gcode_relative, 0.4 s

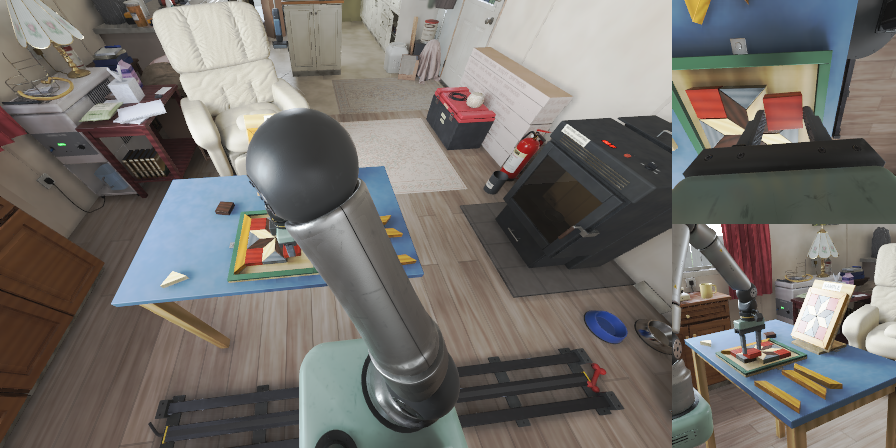R 427 241 74, 1 1 -100, -100 -5 -1, 54. Base. Camera 8 142 689, 62 -6 -78, -10 -99 0

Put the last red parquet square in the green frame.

G91 G1 X-2.2 Y-9.2 Z-5.7 A-0.2 B0.0 C-2.7 S49.6
